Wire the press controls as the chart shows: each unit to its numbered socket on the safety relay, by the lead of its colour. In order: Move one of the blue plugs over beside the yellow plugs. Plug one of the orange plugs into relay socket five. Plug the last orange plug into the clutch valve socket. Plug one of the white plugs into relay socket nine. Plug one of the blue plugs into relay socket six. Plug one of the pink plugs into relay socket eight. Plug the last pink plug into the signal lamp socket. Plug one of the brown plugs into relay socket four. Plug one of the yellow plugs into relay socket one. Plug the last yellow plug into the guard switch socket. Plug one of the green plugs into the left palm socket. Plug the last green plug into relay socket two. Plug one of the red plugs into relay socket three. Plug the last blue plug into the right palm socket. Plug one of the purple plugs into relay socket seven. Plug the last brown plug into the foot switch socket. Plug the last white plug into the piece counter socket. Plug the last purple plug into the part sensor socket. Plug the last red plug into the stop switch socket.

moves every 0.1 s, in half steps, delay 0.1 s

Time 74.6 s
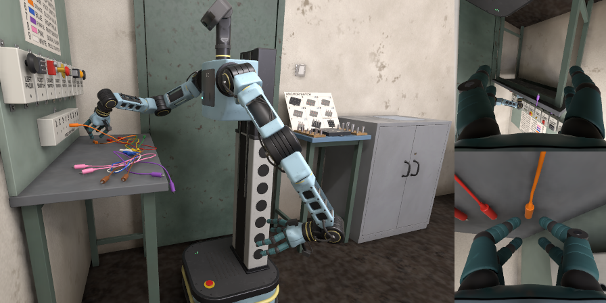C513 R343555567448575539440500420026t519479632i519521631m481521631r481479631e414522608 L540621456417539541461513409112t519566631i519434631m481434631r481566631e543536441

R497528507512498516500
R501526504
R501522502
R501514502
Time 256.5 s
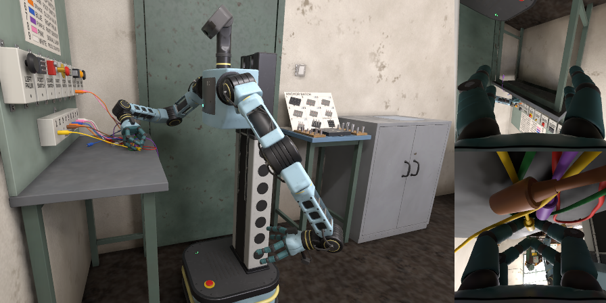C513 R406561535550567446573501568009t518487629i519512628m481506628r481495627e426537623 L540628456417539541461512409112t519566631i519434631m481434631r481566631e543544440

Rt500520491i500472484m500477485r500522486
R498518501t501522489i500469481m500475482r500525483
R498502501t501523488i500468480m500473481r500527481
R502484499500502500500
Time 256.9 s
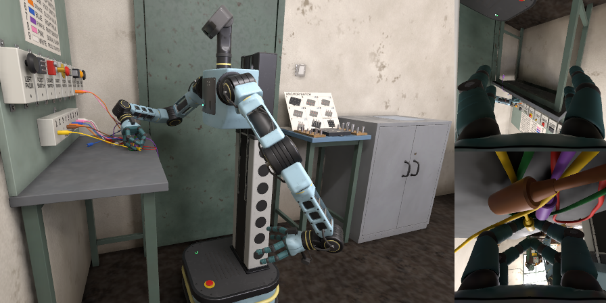C513 R406561535550567446573500568008t518487629i519511628m481505627r481495627e426537623 L540629456417539541461512409112t519566631i519434631m481434631r481566631e543544440

R505468487500508500500
R515456470502518503500t500521490i500470482m500476484r500524484
R529466438508534504500t500515493i500477488m500483490r500516490
R544480410510550507500t500509497i500485494m500491496r500508496
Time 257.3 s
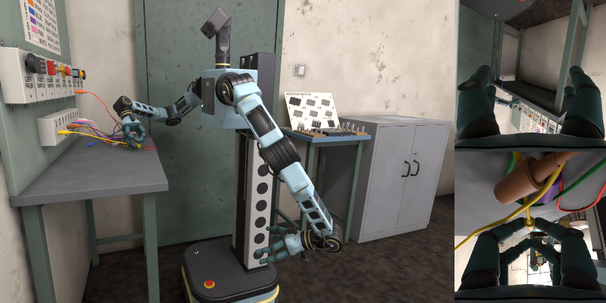C513 R407556532546569444578500563008t519488629i519512629m481505628r481495627e426537623 L540628456417539541461512409112t519566631i519434631m481434631r481566631e543544440

R548486391509560506500t500511496i500483493m500489495r500510495
R546486384508564504500t500513495i500479490m500485492r500514493
R540480384504564502500t500516493i500475487m500481489r500518490
R532474382501564502500t500519491i500472484m500478486r500522487
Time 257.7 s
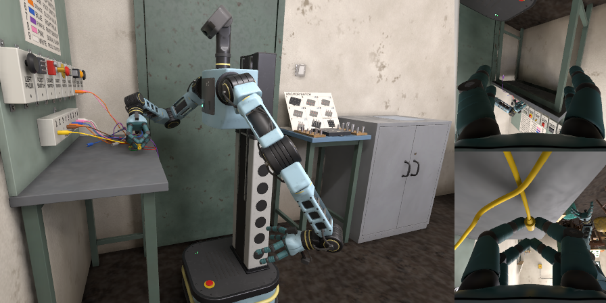C513 R414554512522575437595499532009t519487629i519513630m481506628r481495628e424539617 L540628456417539541461513409112t519566631i519434631m481434631r481566631e543544440

R527468383497566502500t500521489i500469480m500475483r500524483e489526390
R521462387494566502500t500523487i500466477m500473480r500527480e496522380
R506444405491566501500
R488428428490566502500
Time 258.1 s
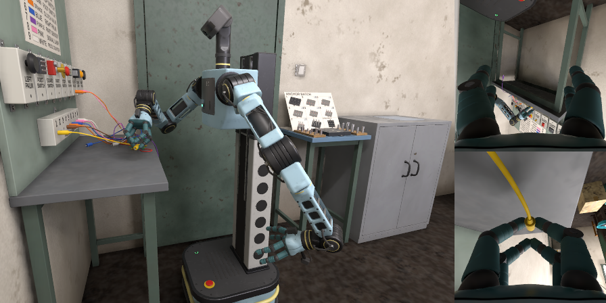C513 R418549492495574433600500493008t519488629i519512630m481505628r481496627e422543599 L540628456417539541461513409112t519566631i519434631m481434631r481566631e543544440

R471410452491566504500t500522488
R456396470491568504500
R448390478489568505500
R446390482490566507500
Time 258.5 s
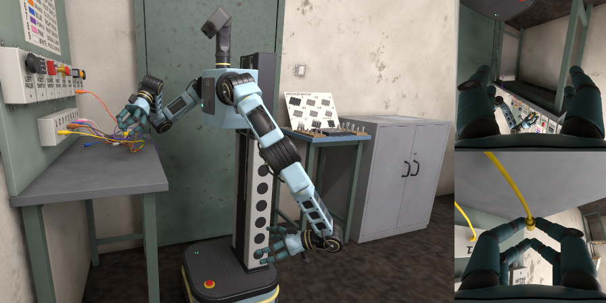C513 R410530482464570438586500450008t519488629i519512630m481505628r481496627e419537576 L540628456417539541461513409112t519566631i519434631m481434631r481566631e543543440

R436396486493566507500
R424400490495566506500
R412408493495568506500
R406416495495566506500
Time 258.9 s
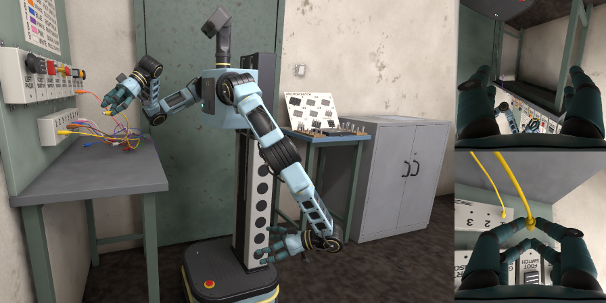C513 R399514480443567452564500423008t519488629i519512630m481505628r481496627e417528565 L540628456417539541461513409112t519566631i519434631m481434631r481566631e543544440

R405434494497554507500
R406454488498540504500
R406474485500526503500
R414488485500516503500
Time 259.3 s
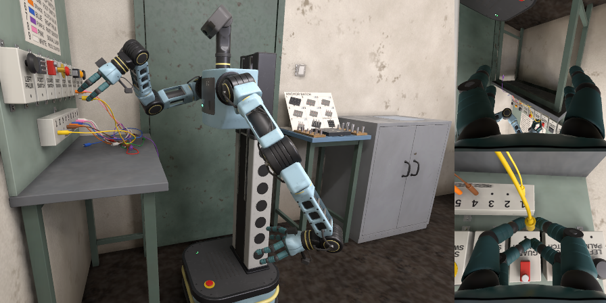C513 R381504478430565471538500407008t519488629i519512630m481505628r481496627e416514556 L540628456417539541461513409112t519566631i519434631m481434631r481566631e543543440

R441496493
R472498498
hold
Rt499517492i500472484m500479487r500520487
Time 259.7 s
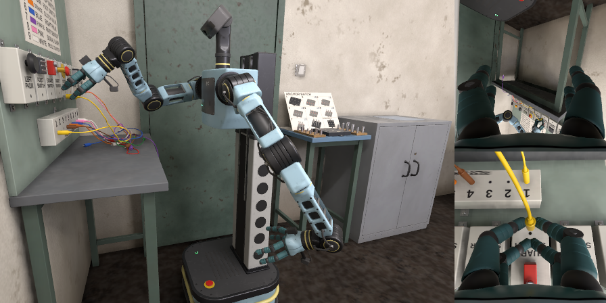C513 R372503476428565475533501406008t519488629i519512630m481505628r481496627e417509554 L540628456417539541461513409112t519566631i519434631m481434631r481566631e543543440

Rt499511495i500480490m500487492r500512493
Rt500508497i500484493m500491495r500508496
hold
Rt500509497
